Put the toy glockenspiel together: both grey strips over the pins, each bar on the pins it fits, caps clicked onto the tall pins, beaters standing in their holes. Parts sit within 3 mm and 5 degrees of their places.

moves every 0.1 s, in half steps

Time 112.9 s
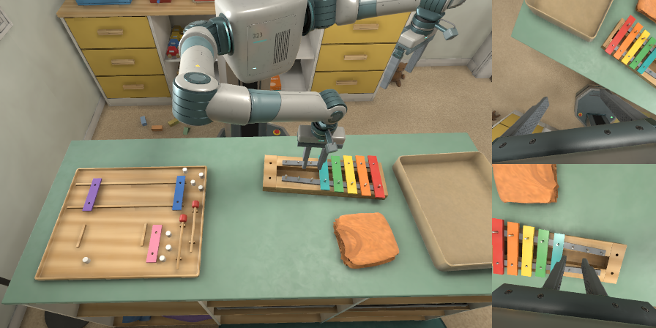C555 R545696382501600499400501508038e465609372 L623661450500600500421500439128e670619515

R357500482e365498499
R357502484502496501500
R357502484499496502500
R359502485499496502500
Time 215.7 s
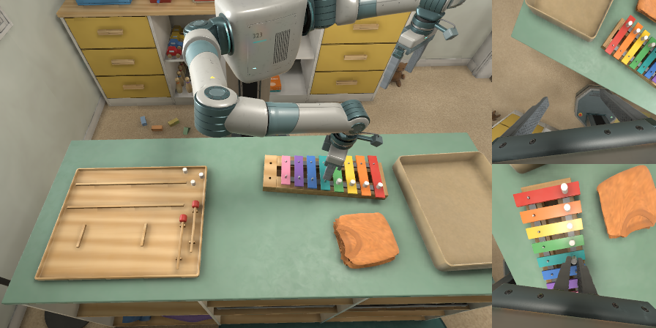C555 R560698375500600500460500409015e476619371 L623661450500600500421500439128e670619515

hold
R494498498
hold
hold
R496498501
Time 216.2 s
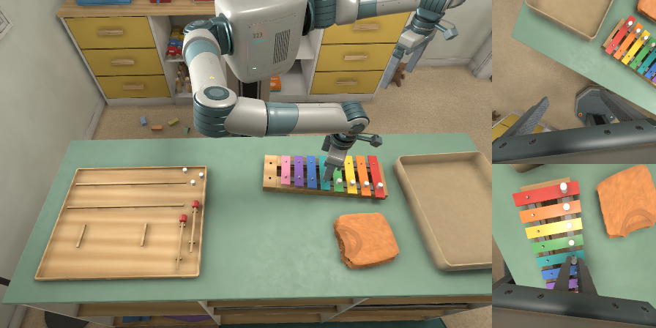C555 R560698375500600500460500408015e475619371 L623661450500600500421500439128e670619515

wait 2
R498500501
R499504502
R499508502
R499510502
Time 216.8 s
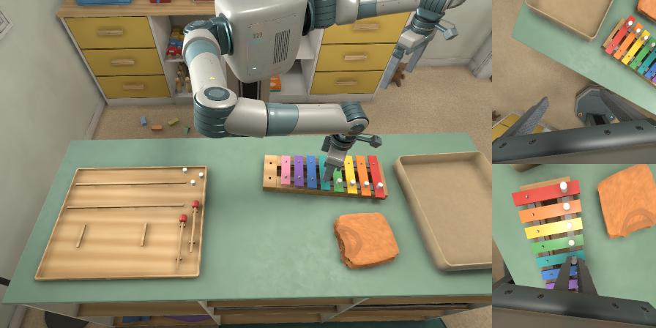C555 R560699375500600500460500409015e476619371 L623661450500600500421500439128e670619515

R498512501
R498512501
R498512501
R498510501
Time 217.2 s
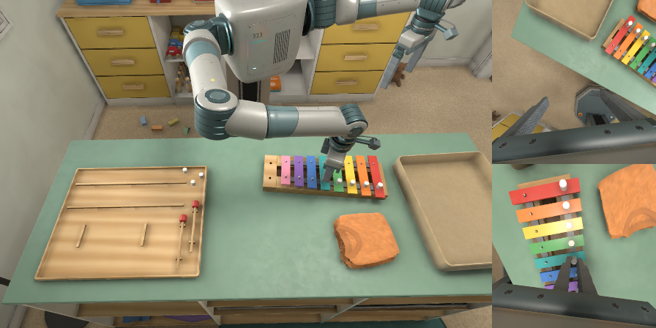C555 R560701375500600500460500409015e476621371 L623661450500600500421500439128e670619515

R498510501
R498510501
R498508501
hold
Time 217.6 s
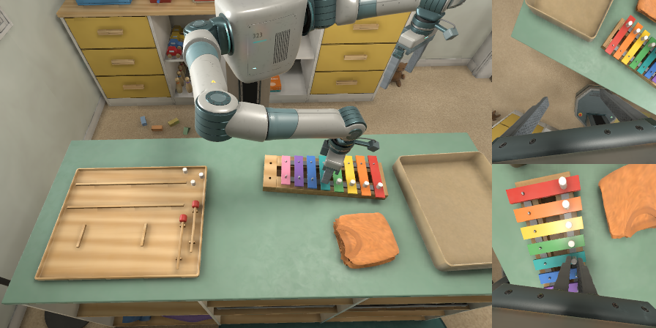C555 R560703375500600500460500409015e476622371 L623661450500600500421500439128e670619515

hold
hold
R498500501500500500510
R498500501500500500507
hold
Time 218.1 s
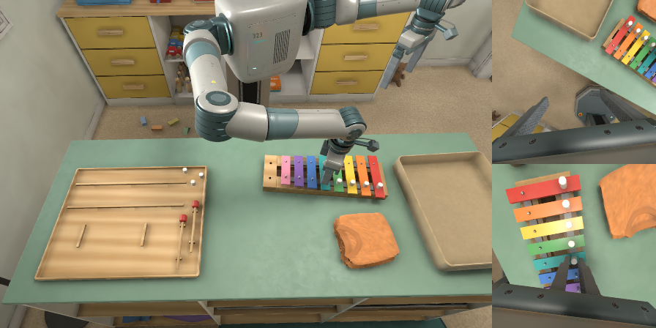C555 R560703375500600500460500408022e476622371 L623661450500600500421500439128e670619515

hold
R498490501
R498480501
R498476499501500498478
R498482501
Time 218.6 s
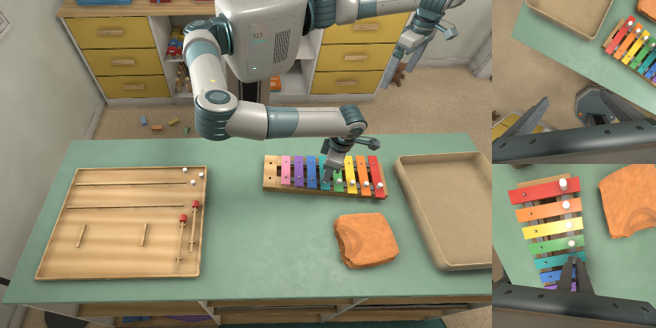C555 R560701375500600500460500408000e476621371 L623661450500600500421500439128e670619515

hold
R496496501
R496504499
R498514499
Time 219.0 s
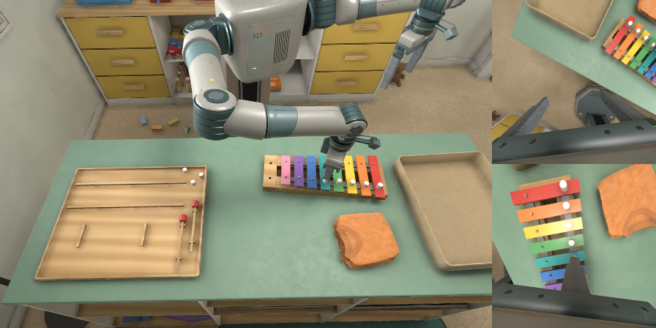C555 R560700375501600500460500408000e475620371 L623661450500600500421500439128e670619515

R498524501
R498526501
R498526501
hold
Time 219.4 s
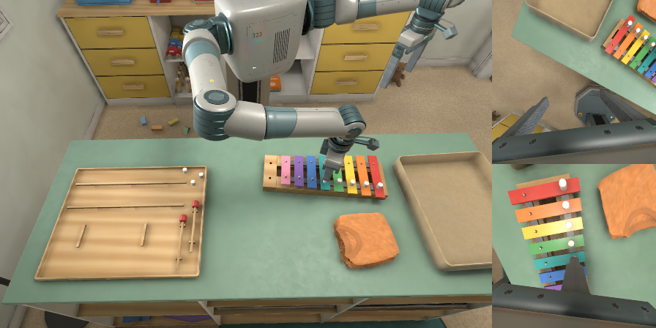C555 R560702375501600499460500409000e475622371 L623660450500600499421500439128e670619515

hold
hold
hold
R496504501
R489484501
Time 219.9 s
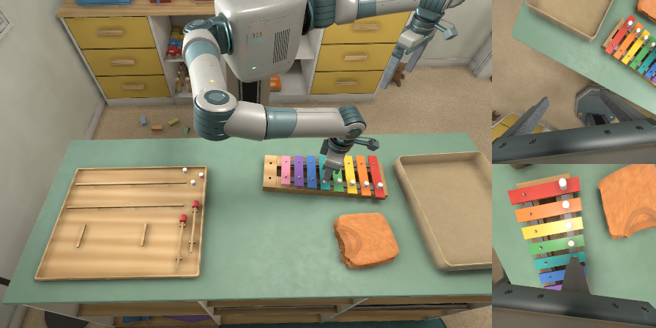C555 R560702375501600500460500409000e475622371 L623661450500600500421500439128e670619515

R462462502
R430446505500500500525
R394454507
R371478507e385484494
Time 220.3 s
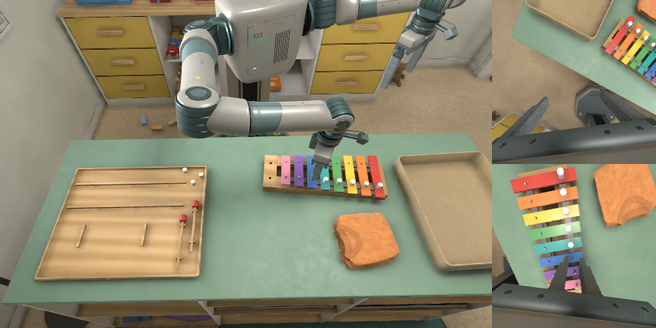C555 R548695375501600500460500408025e466618370 L623661450500600500421500439128e670619515

R362498504e371492499
R359506506
R359506506
R359504508
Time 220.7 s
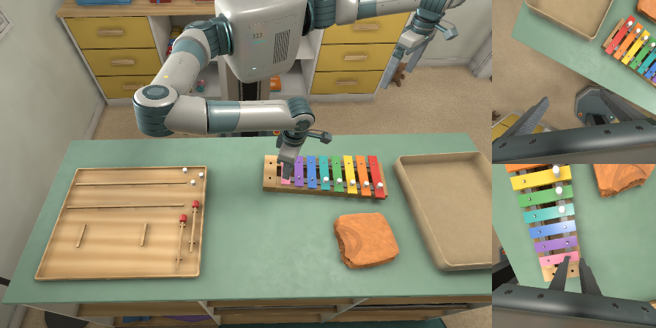C555 R524696376501600499460500408025e442617370 L623661450500600500421500439128e670619515

R357506507
R357506507e364514534
R359506506e365512543
R359506506
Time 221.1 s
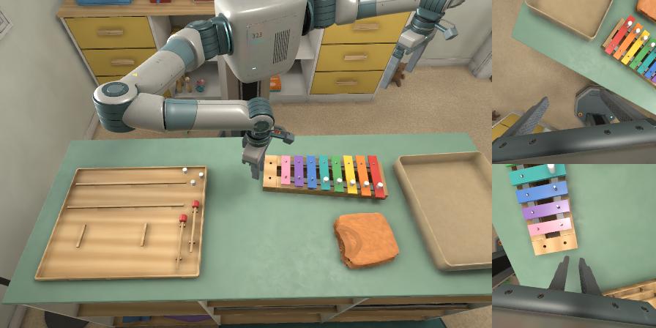C555 R500697377501600500460500408025e418619376 L623661450500600500421500439128e670619515

R360506508
R359506508
R359506508
R359506506
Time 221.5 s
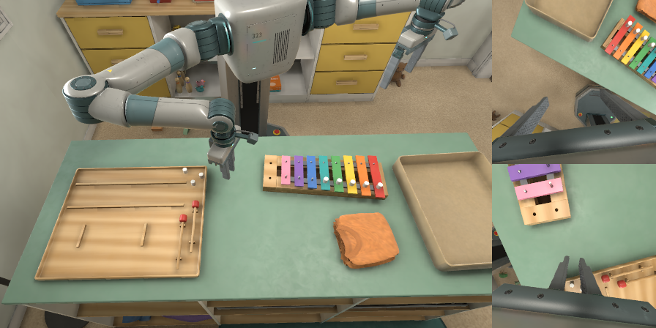C555 R476698378501600500460500408025e394624388 L623661450500600500421500439128e670619515

R361504506e384530594
R363506507e393534598
R371520507e406534598
R388536508
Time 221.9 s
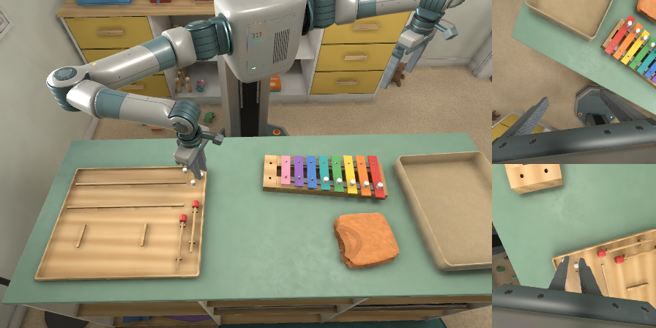C555 R453701379501600500460500408025e374630405 L622660450500600500421500439128e670619515

R424548505
R460548503
R487534501
hold
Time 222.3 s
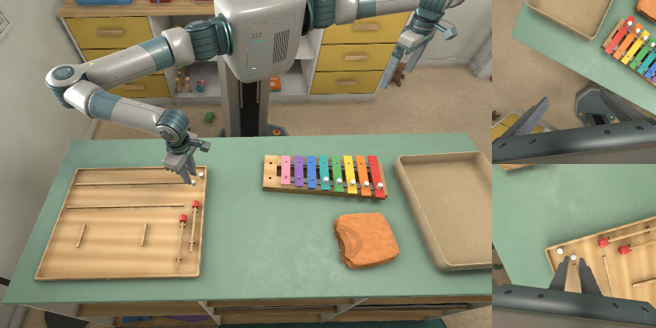C555 R445708379501600500460501408025e367635413 L622660450500600500421500439128e670619515

hold
hold
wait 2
R501500502
R503498503
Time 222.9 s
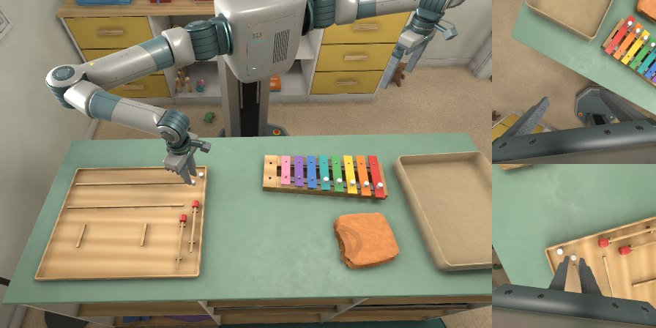C555 R445708379500600500460500408025e368635413 L622661450500600500421500439128e670619515

hold
R501498502
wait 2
R499514502
R501530502
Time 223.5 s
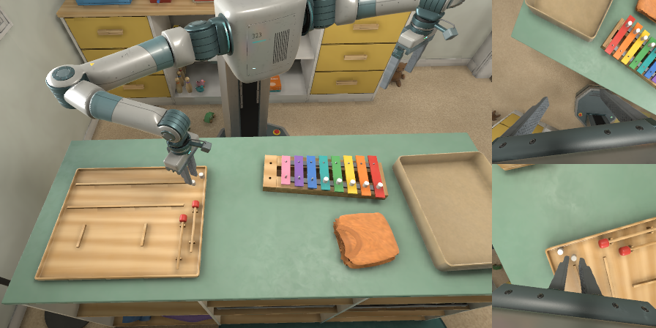C555 R446709379500600500460500408025e368635413 L622661450500600500421500439128e670619515

R501542502
R499540502
R499528502
R499512502
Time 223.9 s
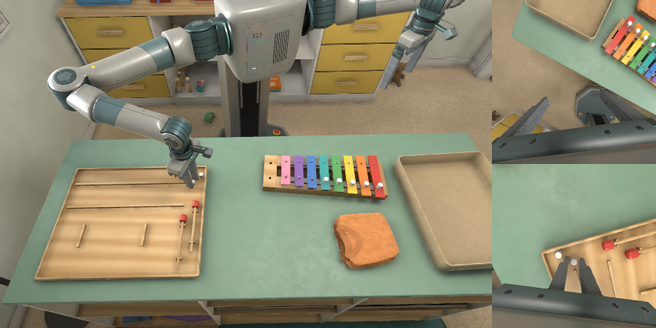C555 R446716379500600500460500408025e368636412 L622661449500600500421500439128e670619515

hold
hold
R499498502500500500484
hold
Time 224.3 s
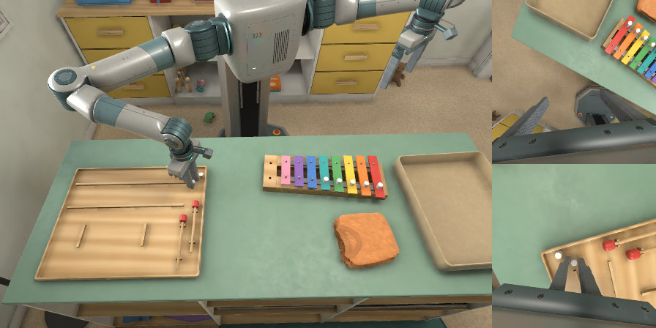C555 R446716379500600500460500408024e368636412 L622661450500600500421500439128e670619515

hold
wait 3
R500478500
R500456500
R504424501
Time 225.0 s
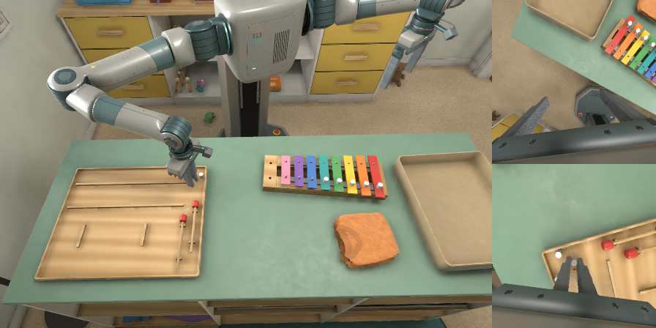C555 R446713379500600500460500408015e368636412 L622661449500600500421500439128e670619515

R514406502
R539404501
R570416501e553454438
R602446500e581446413
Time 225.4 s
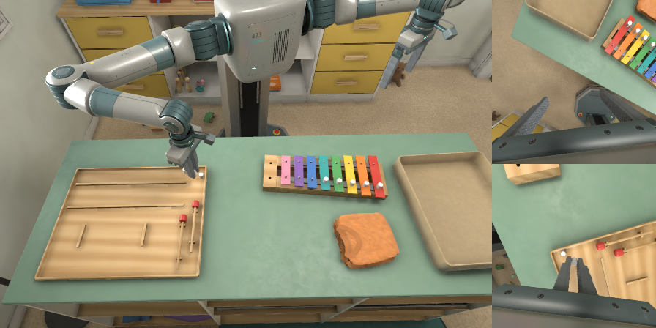C555 R451698379501600500460500409015e371631408 L622660450500600500421500439128e670619515

R623470500
R634488498
R638494498
R637496500
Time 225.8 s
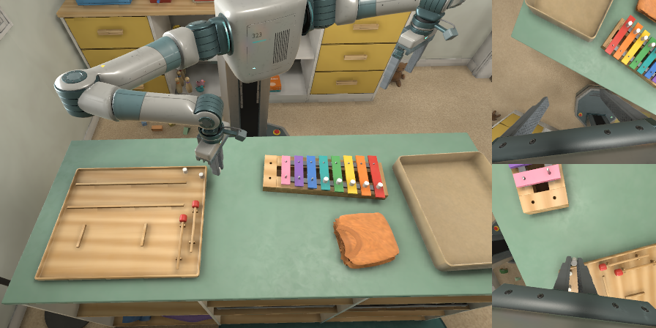C555 R470695378499600500460500408015e390623391 L623661449500600500421500439128e670619515

R637496500e633470421
R637496500e634472430
R638496498e636474439
R636496497
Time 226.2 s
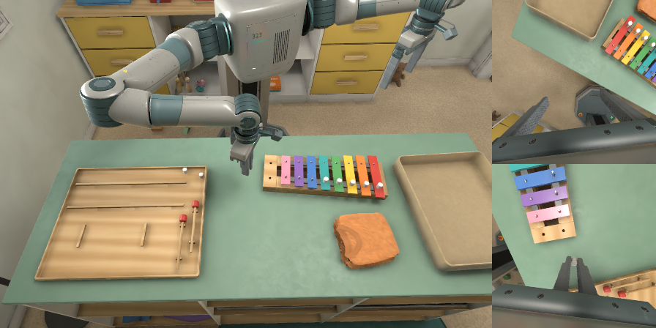C555 R497694378499600500460500409015e413618378 L623661450500600500421500439128e670619515

R636496497
R635496499
R635496499
R635496499e638490481
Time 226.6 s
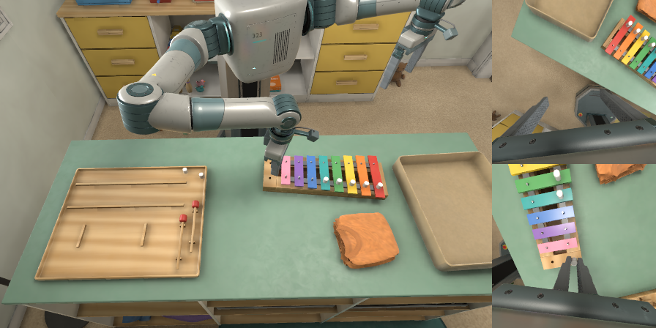C555 R521694377499600501460500408015e437616371 L623661450500600500421500439128e670619515

R636496497
R630506497
R617516498
R581532500
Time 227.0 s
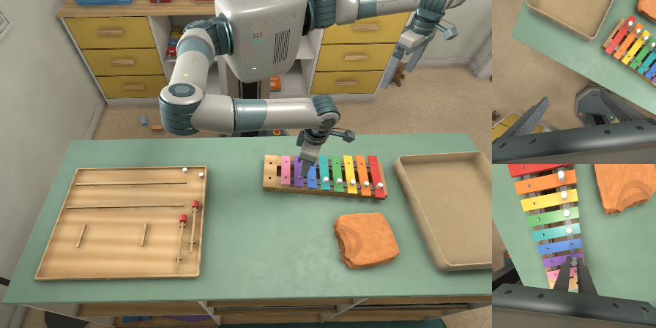C555 R541694376499600501460500409015e460616370 L623661450500600500421500439128e670619515

R544538500
R513530499
R500516500
hold
